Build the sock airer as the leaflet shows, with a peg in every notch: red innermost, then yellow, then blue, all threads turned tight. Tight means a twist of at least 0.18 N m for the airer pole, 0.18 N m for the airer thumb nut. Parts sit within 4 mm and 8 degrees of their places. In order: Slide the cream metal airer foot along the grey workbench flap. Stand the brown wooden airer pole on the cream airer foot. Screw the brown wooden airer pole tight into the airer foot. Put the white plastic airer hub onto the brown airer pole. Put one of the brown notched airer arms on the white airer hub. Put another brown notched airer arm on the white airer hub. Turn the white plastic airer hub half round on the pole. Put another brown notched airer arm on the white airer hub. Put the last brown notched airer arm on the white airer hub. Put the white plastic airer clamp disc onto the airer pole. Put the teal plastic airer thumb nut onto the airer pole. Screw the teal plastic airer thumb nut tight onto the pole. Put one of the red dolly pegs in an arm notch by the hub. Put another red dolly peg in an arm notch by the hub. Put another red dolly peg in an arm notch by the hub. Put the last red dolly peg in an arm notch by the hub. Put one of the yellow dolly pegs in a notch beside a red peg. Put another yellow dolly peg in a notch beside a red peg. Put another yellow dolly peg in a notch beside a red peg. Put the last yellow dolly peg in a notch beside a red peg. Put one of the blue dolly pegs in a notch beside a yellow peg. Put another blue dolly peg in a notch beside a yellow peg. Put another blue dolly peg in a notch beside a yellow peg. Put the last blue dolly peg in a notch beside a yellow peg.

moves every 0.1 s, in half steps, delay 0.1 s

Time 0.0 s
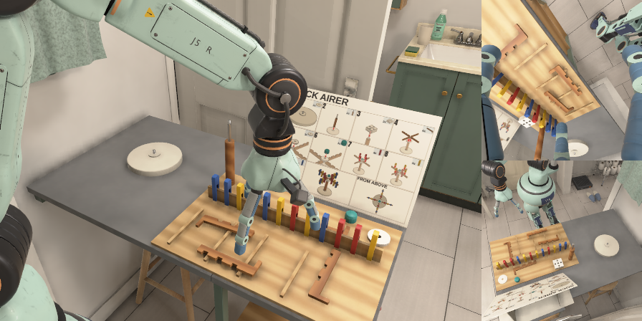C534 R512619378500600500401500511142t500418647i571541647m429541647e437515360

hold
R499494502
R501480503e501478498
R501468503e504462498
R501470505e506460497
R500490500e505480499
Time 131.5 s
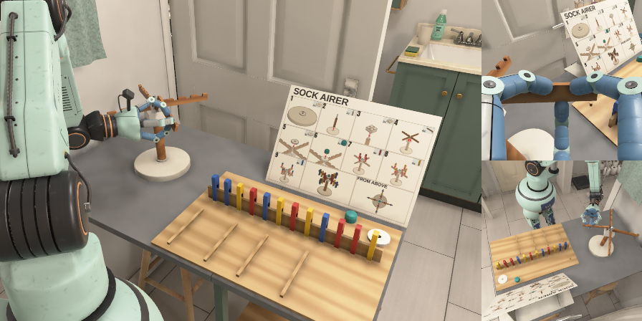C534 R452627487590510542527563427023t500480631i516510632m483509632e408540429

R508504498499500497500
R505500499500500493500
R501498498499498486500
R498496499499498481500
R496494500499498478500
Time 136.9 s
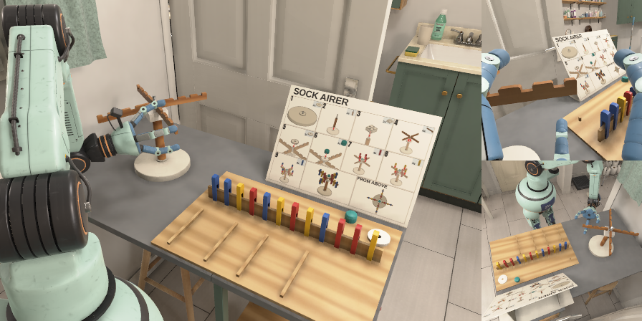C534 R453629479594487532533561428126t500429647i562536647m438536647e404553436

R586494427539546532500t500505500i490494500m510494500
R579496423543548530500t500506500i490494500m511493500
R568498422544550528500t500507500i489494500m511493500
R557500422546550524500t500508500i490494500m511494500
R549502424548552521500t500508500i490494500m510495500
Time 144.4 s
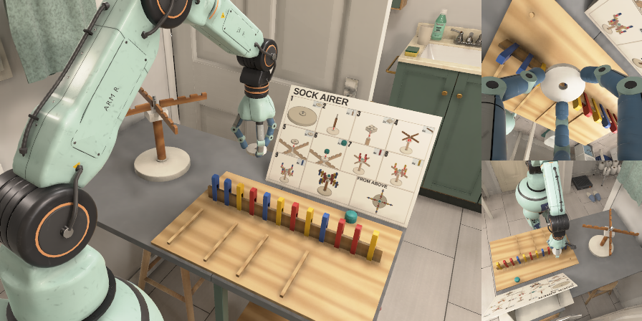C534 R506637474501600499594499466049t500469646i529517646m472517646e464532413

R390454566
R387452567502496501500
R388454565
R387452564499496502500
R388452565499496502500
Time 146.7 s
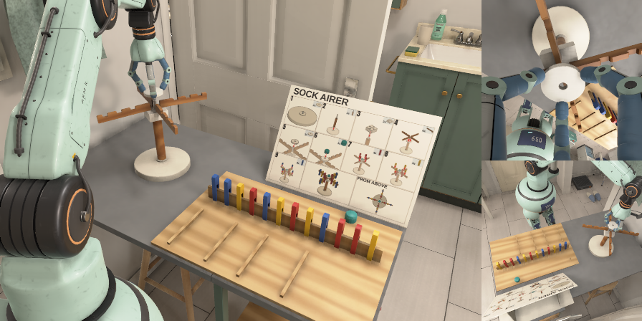C534 R435616515502600500596498473049t500469646i529517646m472517646e430538429

R500510500
R500510500m511492496
R500510500
R500510500
R500510500
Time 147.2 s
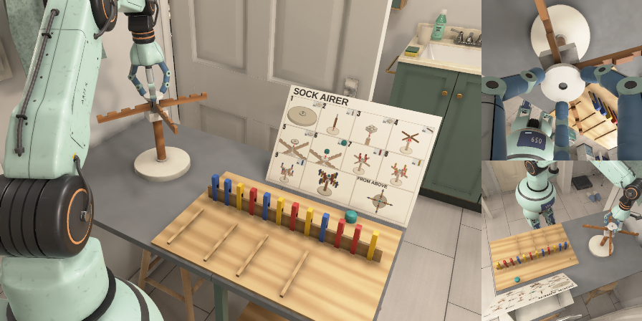C534 R434619515503600499596497473049t500469646i529517646m471517646e430538430

R500510500
R500508500
R500508500
R500508500
hold
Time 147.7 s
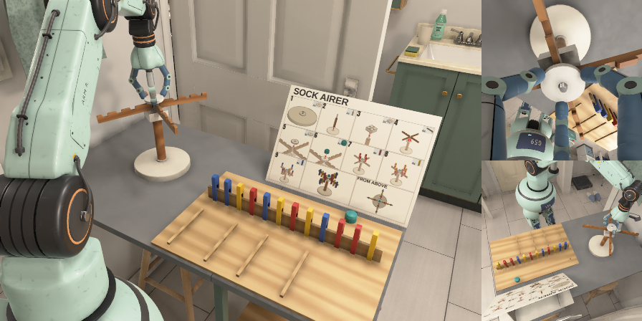C534 R434621515503600499596497473049t500469646i529517646m471516646e430539430

R500502500
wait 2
Rt500504499i494497498m506496498
Rt500501500i500500501m501500500
Rt500498500i502501500m498501500
Rt500496500i504502500m496502500
Rt500491500i506504500m493503500
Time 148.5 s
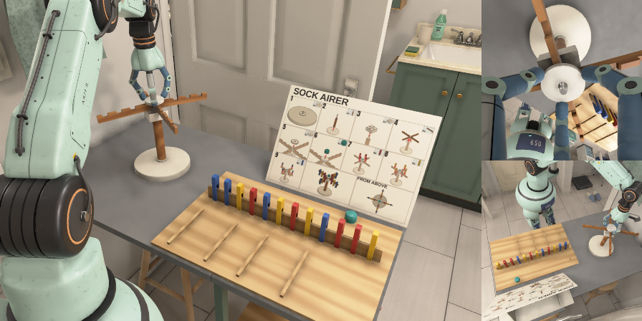C534 R434622515503600499596497473052t500468647i530518647m470517647e430539430

Ri505503500m495503500
hold
Ri501500500
hold
R500498500
R500488500
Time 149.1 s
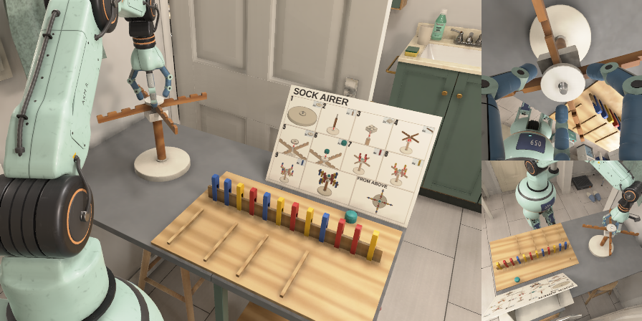C534 R434622515503600499596497473066t500459647i536521647m465521647e430539430

R500470500
R512462507501496498500t500512500i490494500m510494500
R535466523505492496500
R565484540508488491500t500508500i493496500m507496500
R591504555510482487500t500504499i494497499m506497499
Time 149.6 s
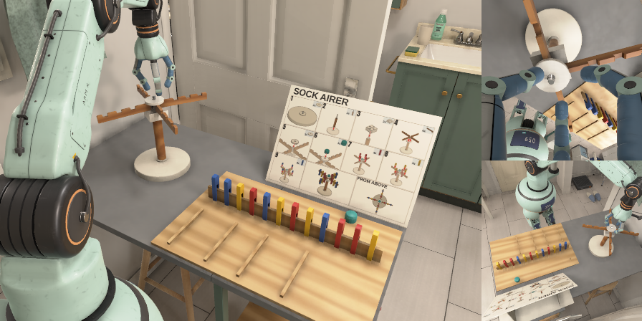C534 R440614518505600502597496477047t500469647i528516647m472516647e431539430

R603516562511478485500t500502500i497498500m503498500
R601516561510480483500t500504499i496498499m504498499
R582512550509484484500t500499500i500500501m499500500
R556510535506490490500t500500501i500500501m500500501
R532506521504494493500t500499501i500500501m499500501
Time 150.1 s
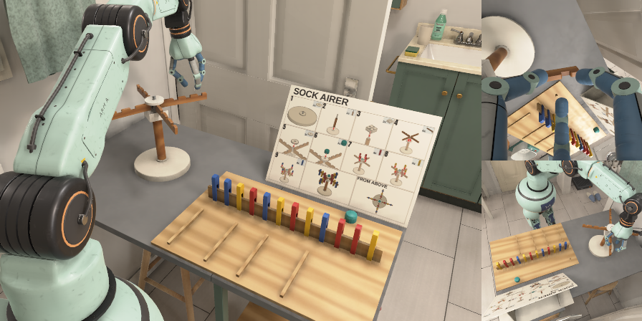C534 R464617533516598512599485493040t500472646i524514647m476514646e440555439

hold
R502500501
hold
hold
R501506503
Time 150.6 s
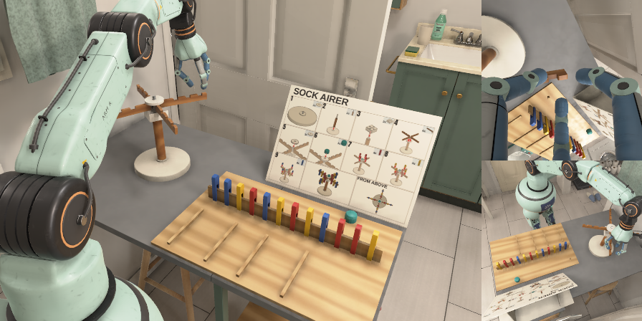C534 R467618535518597513598482494040t500472647i524514647m475514647e441559441

R502512504500498500500
R503524506498496499500
R503532506498496499500
R504538509498496499500
R504534509498496499500
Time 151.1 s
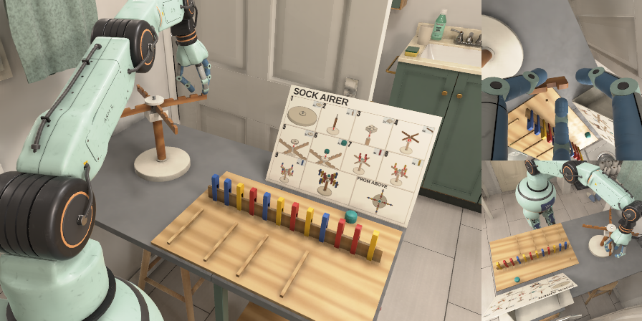C534 R468624536518597513598482497040t500472647i524514647m475514647e441562442

R500524507
R499508506
R497502505
hold
R499500502
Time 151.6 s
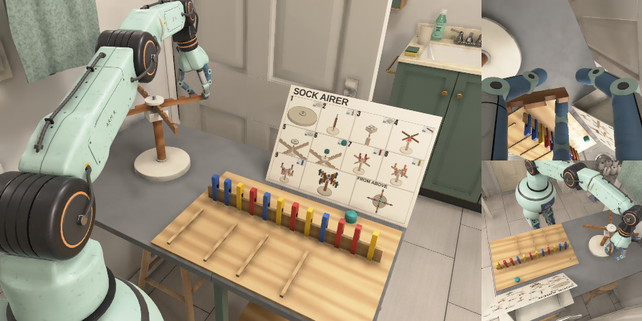C534 R467628538519598512598482498040t500472647i524514647m475514647e442568444

hold
R501494498
R499486495
R497470494
R494460494
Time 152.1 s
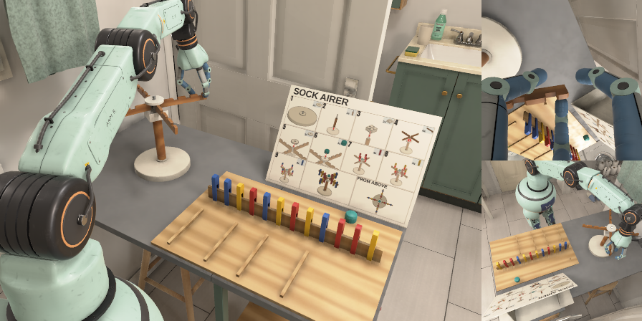C534 R467626537519598512598482498040t500472647i524514647m475514647e442567444

R493468496
R495482497
R498490499
hold
hold
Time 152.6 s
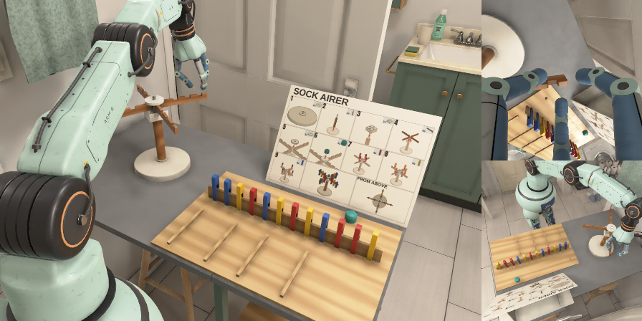C534 R466619537519598512598482498040t500472647i524514647m475514647e441564443

hold
R517498482497498501500t500497500i503502500m498502500
R538498462496494500500
R562512441493490500500
R581532429492488502500
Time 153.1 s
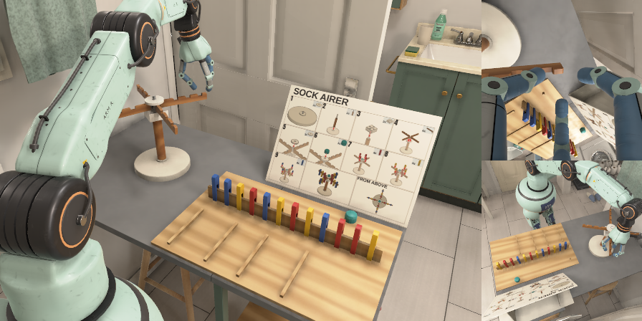C534 R472619531518598511598481502045t500469647i526515647m474515647e443558440

R591542423491486504500
R591544423491486504500
R591544423492486502500
R591542423494486503500i500500499
R591542423493486505500
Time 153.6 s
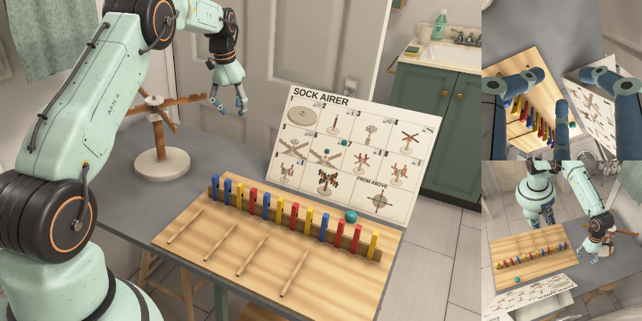C534 R496631510515599505598485516046t500469647i527516647m473516647e454546430

R592544424493486505500
R592546424494488503500
R593544422495488504500
R588542424495488504500
R591544423495488504500
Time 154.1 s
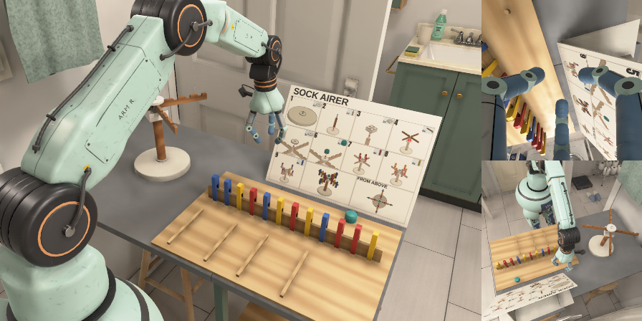C534 R522643490510600502595490528046t500469647i527516646m473516647e468546424

R593544422497488505500
R593544422497488505500
R591544423498488503500
R591544423500488504500
R592544421500488504500
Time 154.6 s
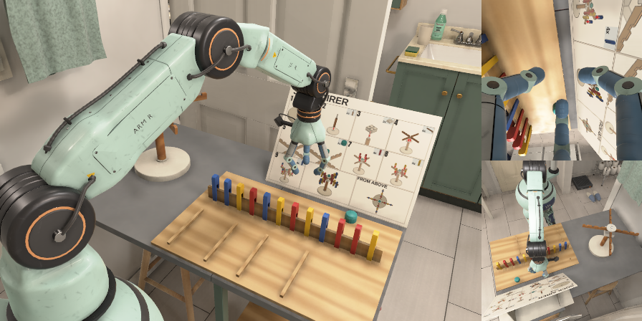C534 R547655469505600500592495540046t500469647i527516646m473516647e484554417

R592544421500488504500
R586542427500490504500
R580538433501490503500
R559528451502492501500
R536518470500496500500
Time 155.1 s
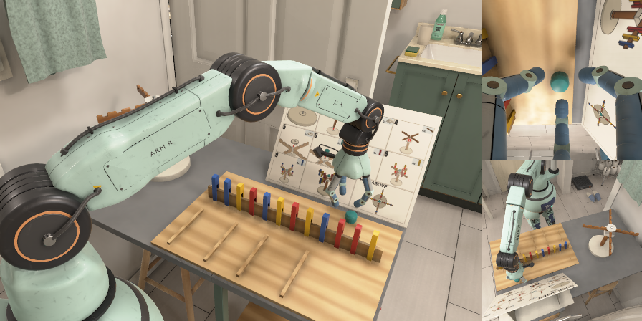C534 R570666449500600500587500549046t500469647i527516646m473516647e500569408

R517508487
hold
hold
hold
R500508500
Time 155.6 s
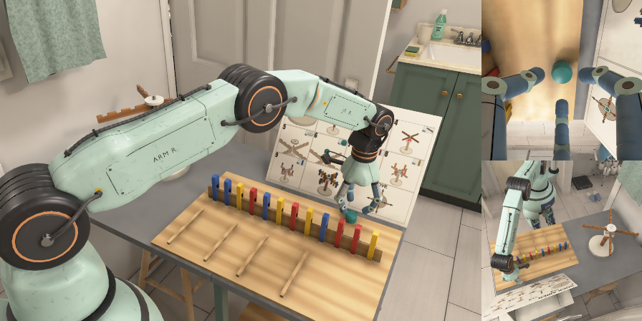C534 R573668447500600500587500550046t500469647i527516646m473516647e503573405

R500518500
R500530500
R499536502t500506499i496498500m505497499
R499532502
R500522500t500506500i496498500m505497500
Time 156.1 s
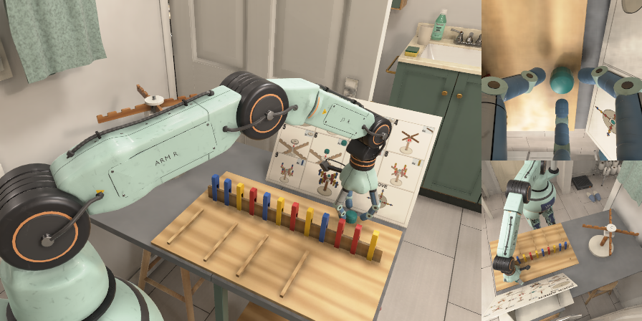C534 R573674447500600500587500550042t500471647i525515646m475515647e504577406

Rt500504500i496498500m504497500
R500502500t500504500i496498500m504498500
R500500500t500505500i496498500m504497500
Rt500505500i496497500m504498500
Rt500499500i499499500m500499500
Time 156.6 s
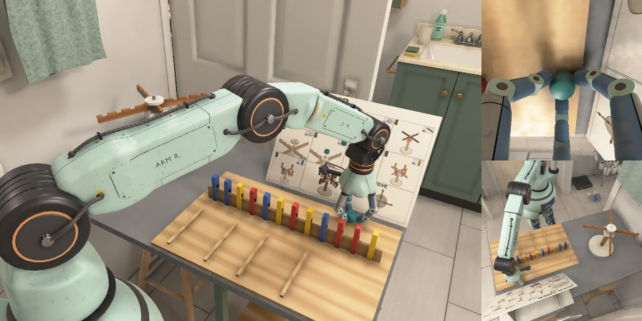C534 R573676447501600500587500550029t500478647i520512647m481511647e504579406

Rt500505497i493495496m508495496
Rt500512494i485491492m515491492
Rt500517492i480489489m520488488
Ri481490490m519489489
hold
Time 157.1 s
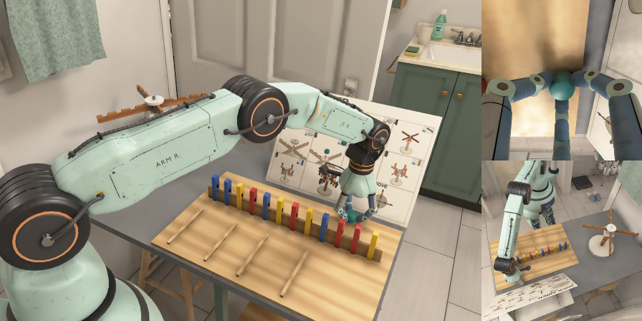C534 R573676447501600500587500550025t500479646i518511646m482510646e504579406

R500496500
R497480501500498500500
R490464506500492500500
R457454522500466500500
R421448540499436502500
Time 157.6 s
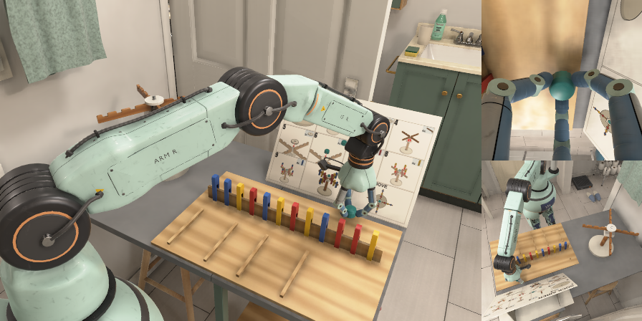C534 R571671448501600500584499555025t500480646i518511646m483510646e503575406

R398448552499420502500
R392452555499414502500
R390452554499410502500
R390454554499410502500
R389454556499412502500
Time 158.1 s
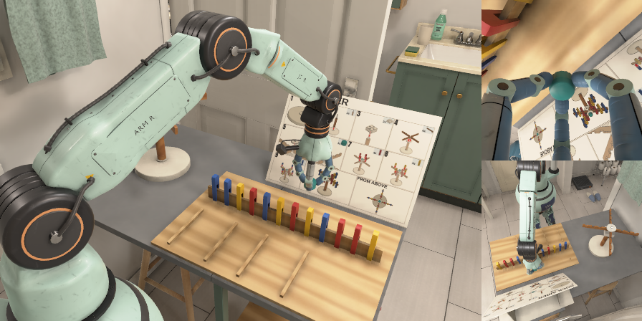C534 R543658461501600500521500598025t500480646i518511646m483510646e487552412

R388452558499410502500
R389452556499410502500
R392454555499412502500
R392454555498412503500
R390454554498412503500
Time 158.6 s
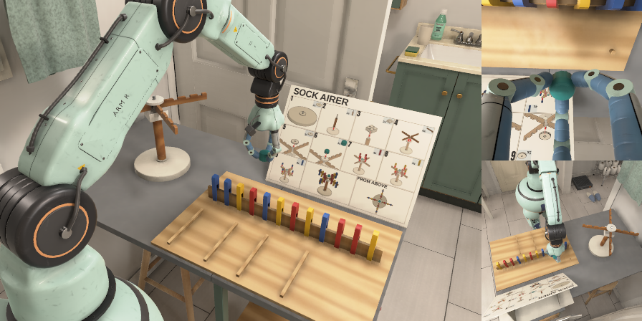C534 R513645476501600500441501581025t500480646i518511646m483510646e469538416

R389454556499410502500
R389452556501410503500
R390452554501412503500
R391452557501412503500
R392454555500412500500
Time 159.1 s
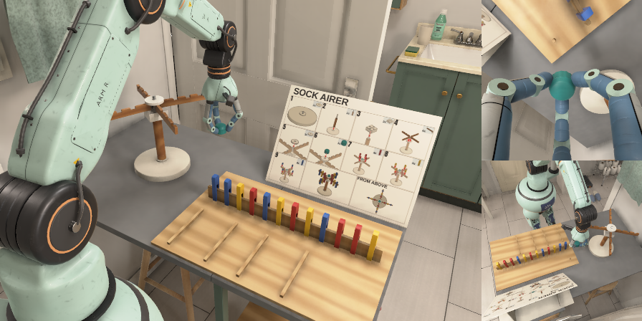C534 R482632491500600500400500509025t500480646i518511646m483510646e453532419

R392456555500412500500
R390454554501412503500
R389454556501412503500
R392454555501414503500
R396458553499416502500m518488490
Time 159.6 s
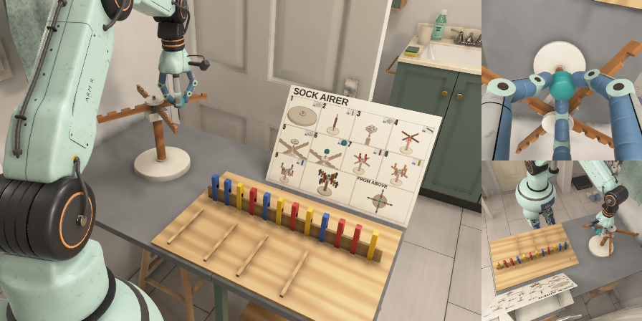C534 R452619506501600500427500432025t500480646i518511646m483510646e439532423

R416474541500432500500
R441494530502452501500
R470500515502474501500
R493500505
hold
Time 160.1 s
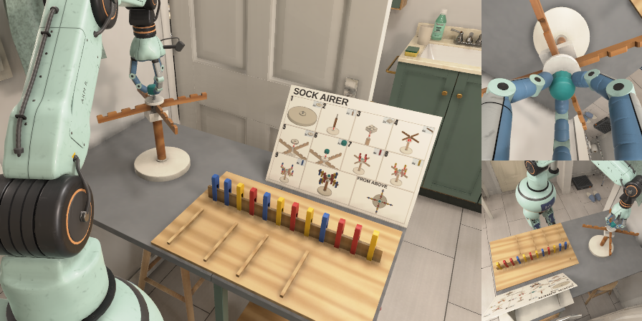C534 R435615514501600500467501406025t500480646i518511646m482510646e431537428

hold
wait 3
R500502500
R500504500
R500508500
R502510501
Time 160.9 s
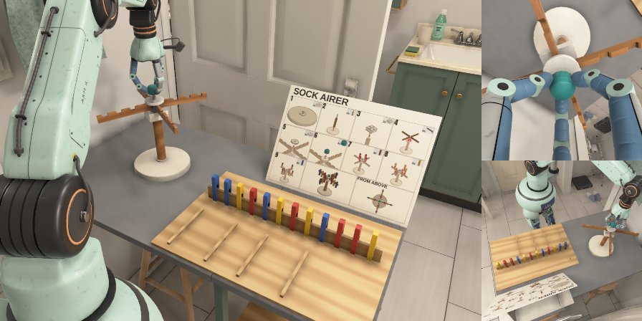C534 R435615514500600501466501406025t500480646i518511646m482510646e431537428

R502510501
R500510500
R500510500
R500510500
R500506500
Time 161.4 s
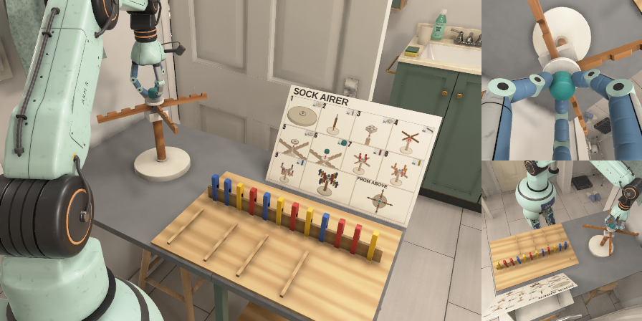C534 R435618515500600501466501406025t500480646i518511646m482510646e431538429

hold
R500502500
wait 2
R500502500500550500500
R500502500500598500500
R501502498500616500500
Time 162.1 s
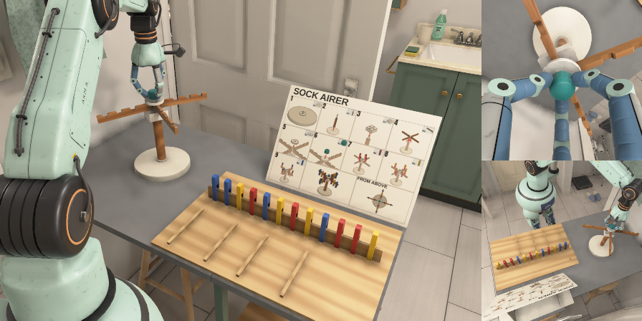C534 R435618515500600501452501412025t500480646i518511646m482510646e431538429

R501502498500618500500
R501502498500620500500
R501502498500620500500
R501502498499618502500
R501502498499620502500
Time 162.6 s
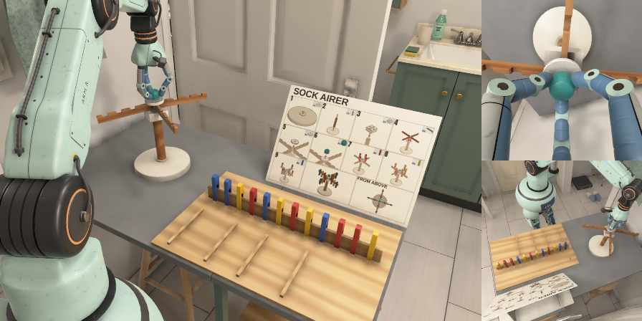C534 R435618514500600501400500502025t500480646i518511646m482510646e431538429

R498502499500620500500
R498502499500620500500
R498502499499618502500
R498502499499618502500
R498502499500620500500
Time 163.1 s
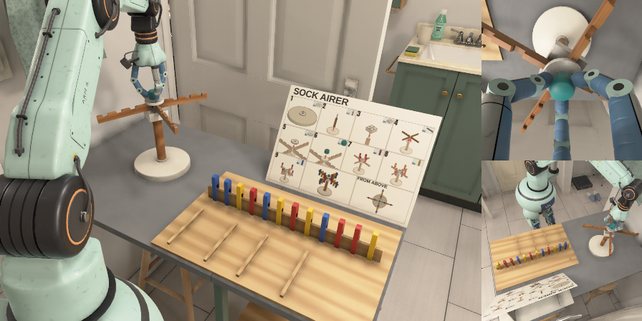C534 R435619514500600500458500591025t500480646i518511646m482510646e431538429

R498502499500618500500
R498502499500618500500
R498502499500618500500
R497502501500618500500
R497502501502618501500
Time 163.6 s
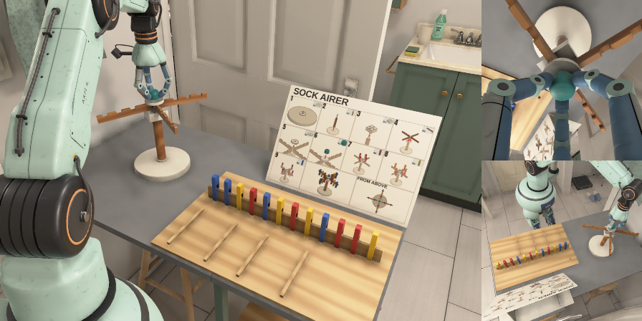C534 R435619514500600500564500577025t500480646i518511646m483511646e431538429

R500502500502620501500
R500502500500618500500
R499502502500620500500
R499502502500618500500t500511495i485493493m513490493
R500502500500618500500t500504499i495498498m505496498
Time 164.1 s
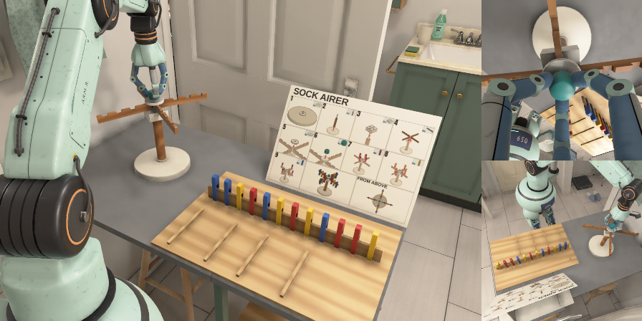C534 R435619514500600501597500476025t500480646i518511646m483510646e431538429

R499502502500600500500t500499500i501500500m499500500
R499502502500520500500t500497500i503501500m497502500
R500502500500432500500t500496500i503502500m496502500
R500502500500388500500
R500500500500382500500t500498500
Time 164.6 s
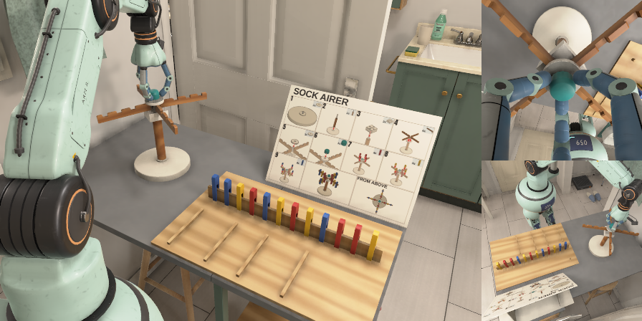C534 R435619514500600501581500441032t500476646i521512646m480512646e431538429

R500500500500380500500t500498500i501501500m498501500
R501500498500382500500t500498500i501501500
R501500498500382500500
R500500500500384500500i501501501
R500500500500382500500t500499501m499501501
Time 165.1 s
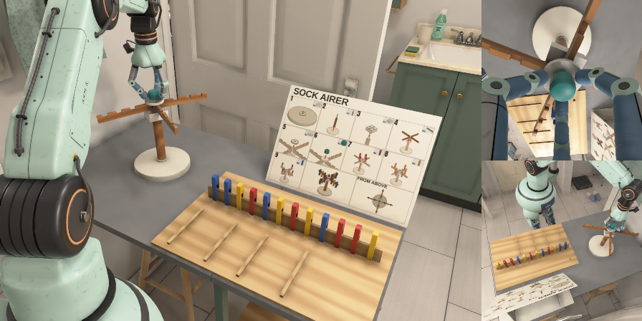C534 R435619514500600501588500547037t500473646i523513646m477513646e431537429

R500500500500382500500
R500500500500380500500
R500500500498382499500
R502500501498382499500
R500500500500382500500
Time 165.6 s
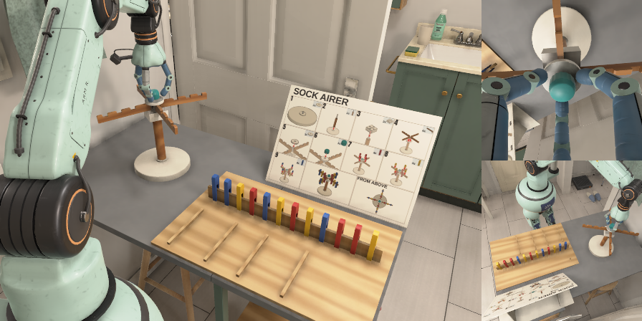C534 R435619514500600500496500600040t500472647i524514647m476514647e431538429

R500500500500382500500
R500500500500382500500
R500500500500380500500
R500500500500382500500
R500500500500384500500
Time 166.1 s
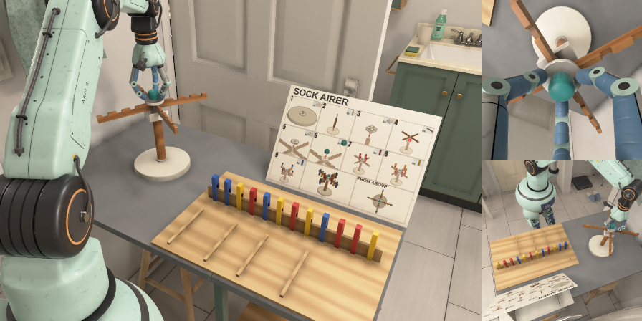C534 R435619514500600500408500540040t500472647i524514647m476514647e431538429

R500500500500384500500
R500500500501382498500
R500500500501380498500t500506500i495497500m505497500
R500500500500380500500
R500500500500388500500t500506500i495497500m505497500
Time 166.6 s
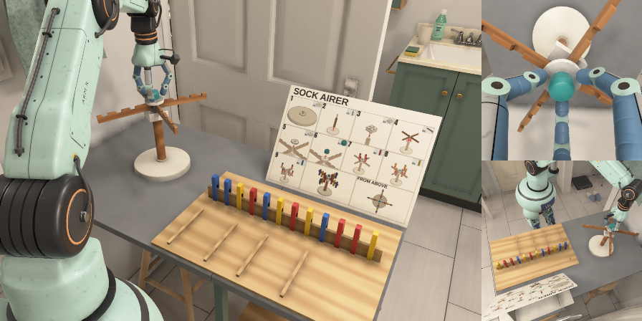C534 R435619514500600501423501436038t500473647i523514647m477514647e431538429

R500500500500434500500t500506500i495497500m505497500
R498500499500474500500t500501499i495497499m505497499
Rt500504498i496497498m505497498
Rt500511495i489493494m513493494
R499500502500510500500t500517492i482489489m519490489
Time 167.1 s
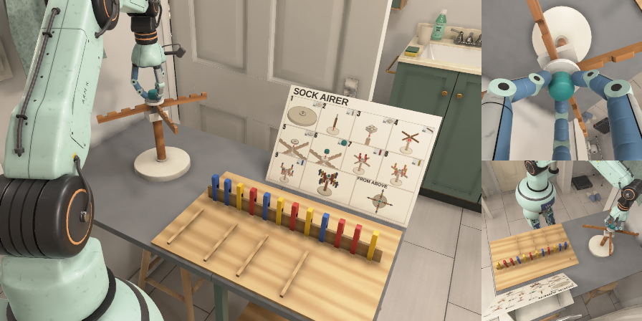C534 R435619514500600501467501406028t500478647i518511647m481510648e431538429

R500500500500550500500t500519491i480488488m521489487
R500500500500594500500t500517492
R500498500500614500500m519488488
R500498500500616500500i479489488m519488489
R500498500500616500500
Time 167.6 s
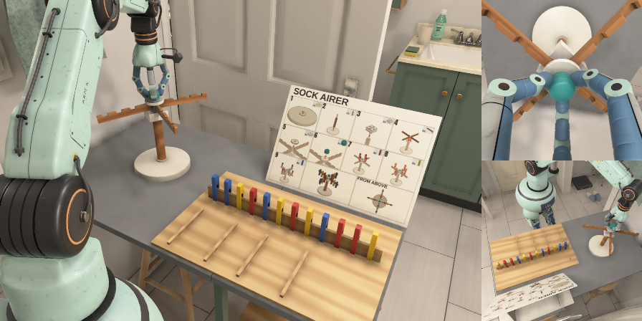C534 R435619514500600501419500441025t500479646i518510646m483511646e431538429

R500498500500620500500
R500498500500620500500
R500498500500618500500
R500498500500616500500
R500498500500620500500i479490488m518487489
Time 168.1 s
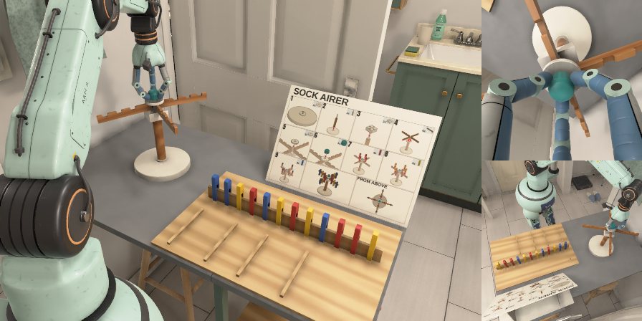C534 R435619515500600500411500545025t500479646i518510646m483511646e431538429

R500498500502620501500
R500498500502618501500
R501498498500618500500
R500500500500620500500
R500498500500618500500
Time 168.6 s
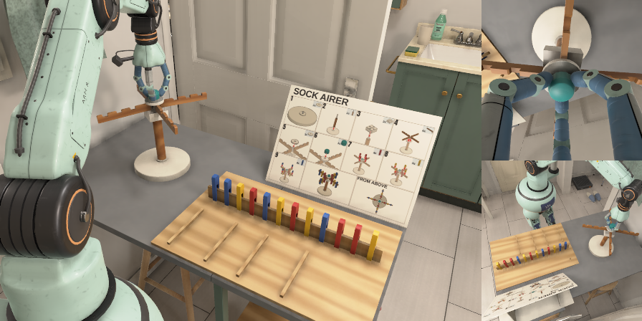C534 R435619514500600500502500600025t500479646i518510646m482510646e431538429

R500498500500620500500
R500498500500618500500
R498498499500620500500
R500498500500620500500
R500498500501620498500
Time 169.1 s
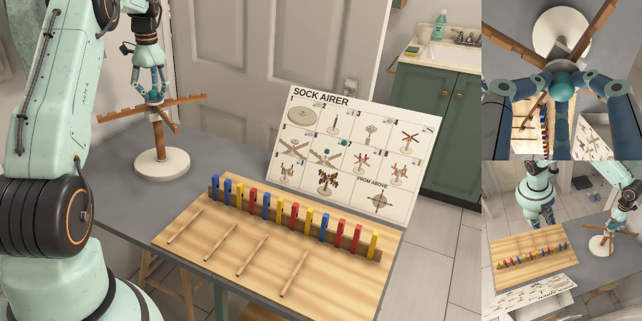C534 R435619515500600500590500543025t500479646i518510646m482510646e431538429

R500498500501618498500
R498498499502620501500t500513494i484492492m515490492
R500498500502620501500t500504499i495497498m505496498
R500498500500602500500t500499500i501500500m499500500
R498500499500522500500t500497500i503501500m498501500
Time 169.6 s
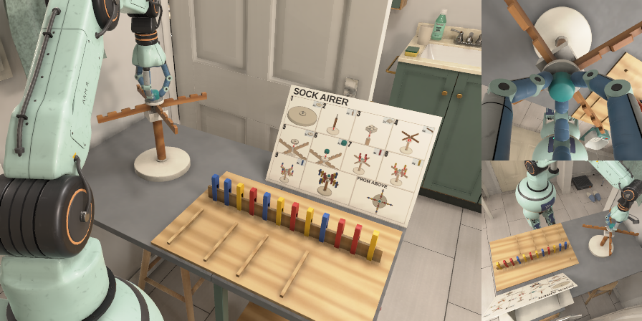C534 R435619515500600501578501437026t500479647i518511646m482511647e431538429

R498500499500430500500t500495500i504502500m496502500
R500500500498388499500t500494499i505503499m495503499
R500500500498382499500t500496500i505503500
R500502500500380500500i502502500
R500500500502382501500i501500500
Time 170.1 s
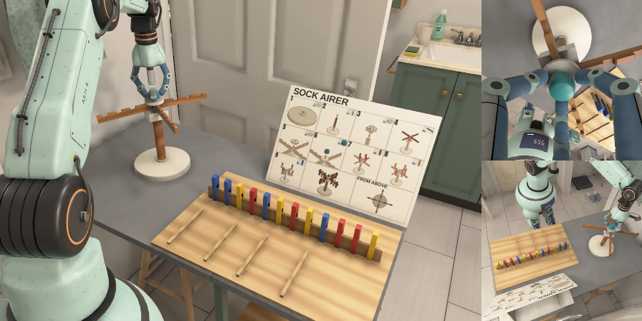C534 R435619514500600500598500482039t500472646i524514646m477513646e431538429

R501500498500382500500
R501500498500382500500
R500500500500380500500
R500500500500380500500
R500500500498382499500
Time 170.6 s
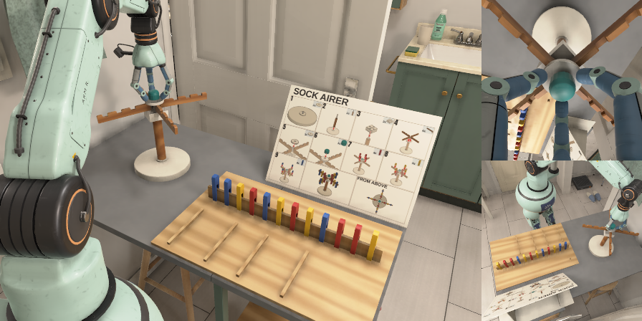C534 R435619514500600501559499580040t500472647i525514646m475514646e431538429

R500500500498384499500
R499500502500384500500
R500500500500382500500
R500500500500382500500
R500500500500382500500
